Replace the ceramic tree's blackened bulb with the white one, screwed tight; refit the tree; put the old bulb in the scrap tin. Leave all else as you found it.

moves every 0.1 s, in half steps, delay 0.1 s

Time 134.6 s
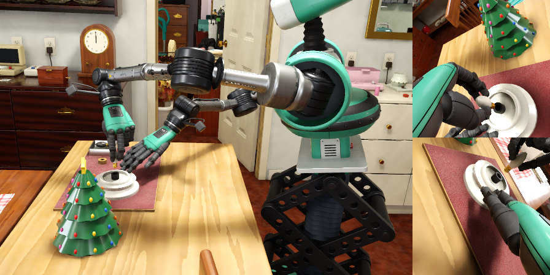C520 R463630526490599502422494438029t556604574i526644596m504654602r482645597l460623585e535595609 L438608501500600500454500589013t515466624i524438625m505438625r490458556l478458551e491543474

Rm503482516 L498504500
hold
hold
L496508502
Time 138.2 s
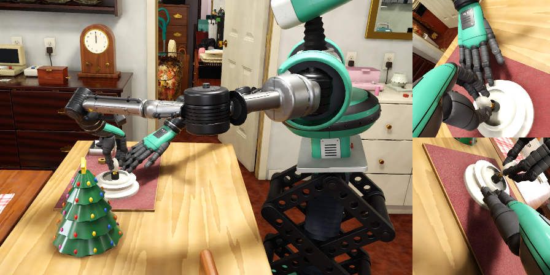C520 R463630526490599503422494438029t556604574i526644596m504653602r482645597l460623585e536595609 L438614500499600500451500413013t515467624i523439625m505439624r490457556l478458551e500557446

L498506500500616498500e454496635
L500506500498600498500i498511496
L500504502498578500500
L500504500498548498500
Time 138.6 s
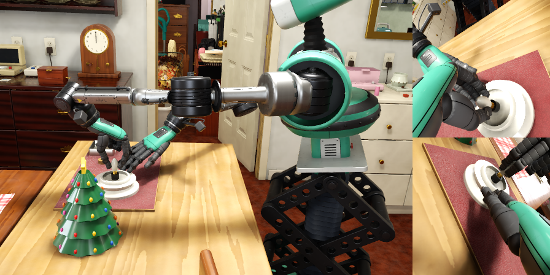C520 R463630526490599502422494438029t556604574i526644596m505654602r482645597l460623585e536595609 L438614501499600501404500471013t515467624i523439625m505439624r490457556l478458551e491556471

Rm503483516 L500504500498520498500
hold
Rm503483515
Rm502484515 Lt501481494i499509497m500506498
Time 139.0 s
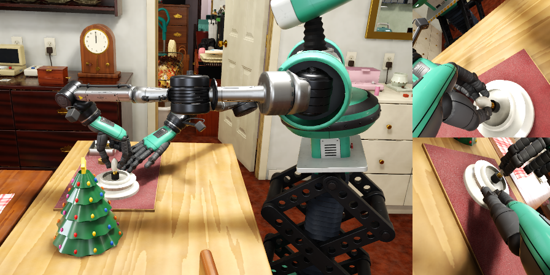C520 R463630526490599502422494438029t556604574i526644596m505653602r482645597l460623585e536595609 L438614501500600500401500485013t515467624i523439625m505439624r490457556l478458551e490557477

Rm502484514 L500502500t500491498i499504499m500503499
L500498500t500501500i500499500m500499500
hold
Rm503483515 L498500500500498500500t500501500i500498500m500498500
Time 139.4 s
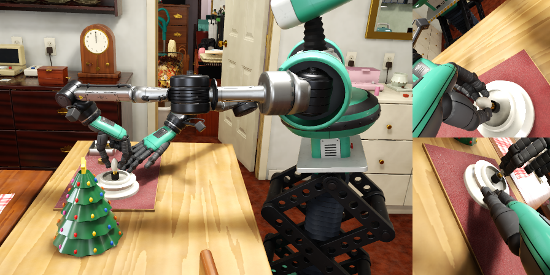C520 R463630526490599502422494438029t556604574i526644596m504653602r482645597l460623585e536595609 L438614501500600500401500485017t515470625i523438625m505438624r490457556l478458551e490557476

L498500500500488500500t500501500i500498500m500498500
L498500500500472500500t500503500i500496500m500496500
L500500498500452500500t500506499i500495500m500495500r500501502l501502503
L500502498500434500500t500504499r500502506l500501503
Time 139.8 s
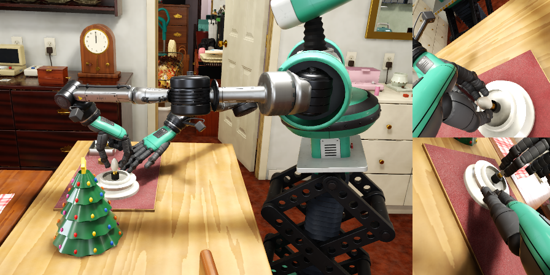C520 R463630526490599502422494438029t556604574i526644596m505653602r482645597l460623585e536595609 L438613501500600500404500471022t515472625i523435625m505434624r490457556l478458551e491557474

L498502498500412500500t500502500m501498501r500501504l500501504e526496405
L498502500500394500500
Rm502484515 L500500500502382500500r500500502e556492373
L500502500502380500500l500500502
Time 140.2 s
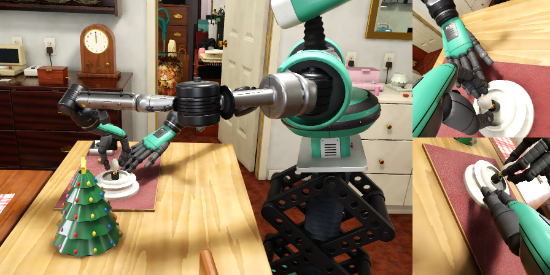C520 R463630526490599502422494437029t556604574i526644596m505653602r482645597l460623585e536594609 L438614501500600498444499417029t515475624i523432625m506431625r490459561l478460556e496556456

L500500500502382500500r500500502
L500500500502386500500r500500502e569484414
L500500502502396502500r500500502l501500501
L498500502502408502500r500500502
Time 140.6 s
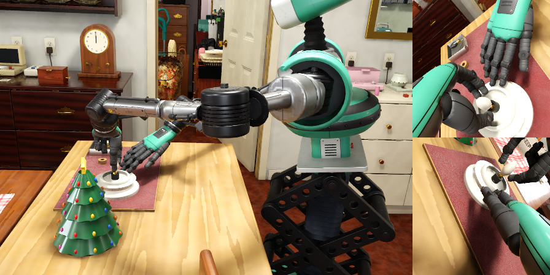C520 R463630526490599502422494437029t556604574i526644596m504654602r482645597l460623585e536595609 L438613501501600499524499403029t515475624i523432625m506431625r490459564l478460557e509554434

Rm503483515 L498500502502416502500l501500501
L498502502502420500500r500501501l500501501
L498502502500420500500
L498500500498420500500l500501501
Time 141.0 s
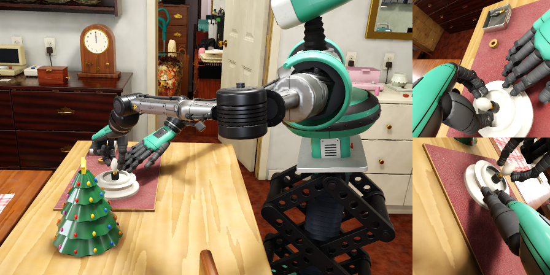C520 R463630526490599502422494437029t556604574i526644596m504653602r482645597l460623585e536595609 L438613501500600500576500435029t515475624i523432625m506431625r490459566l478460559e516552427

L498500502498414500500
L496502502498404500500
Rm504484515 L496502500498396500500e455486543
L496502500498388500500
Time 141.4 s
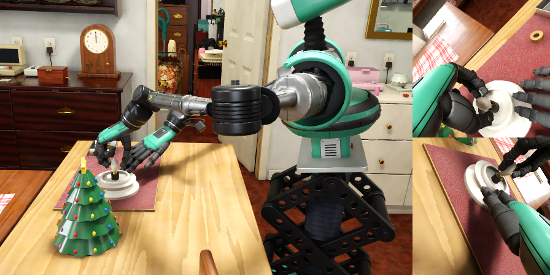C520 R463630526490599502422494437029t556604574i526644596m504653602r482645597l460623585e536595609 L438613501501600501600500495029t515475624i523432625m506431625r490460566l478461559e514551429

L494500500496382500500
L496502500496380498500e432494594
L498502500496380498500
L498500498496380498500
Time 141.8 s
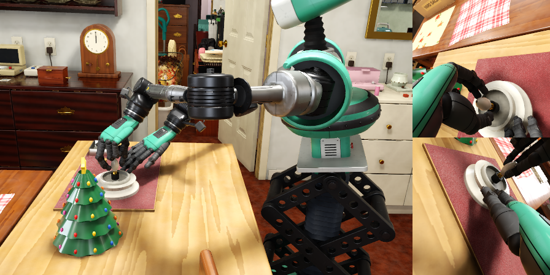C520 R463630526490599502422494438029t556604574i526644596m504654602r482645597l460623585e536594609 L438613501500600502570499572029t515475624i523432625m506431625r490460566l478461559e502549444

L500502498496378498500e458508596
L500504498496378496500e468484598
Rm503483515 L500502500498386496500e476468595
L500498502498408498500e488476573
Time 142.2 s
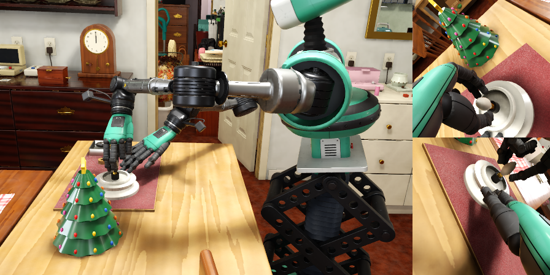C520 R463630526490599502422494438029t556604574i526644596m505654602r482645597l460623585e536595609 L438614501500600500489500599029t515475624i523432625m506431625r490460566l478461559e493549464

L498498500498436500500
L498500498500468500500
hold
hold
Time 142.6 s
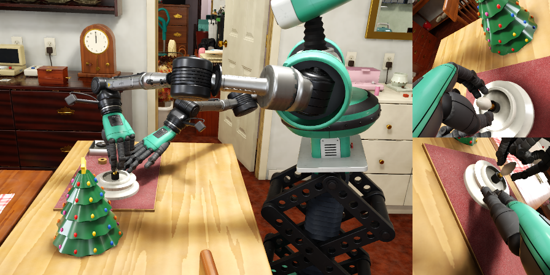C520 R463630526490599502422494438029t556604574i526644596m505653602r482645597l460623585e536594609 L438613501500600500452500587029t515475624i523432625m506431625r490460566l478461559e491547474

Lt500496500i500503500m500504500
L498500502500502498500t500495500i500504500m500505500
Lt500495500i500504500m500505500
L500500500t500495500i500505500m500505500
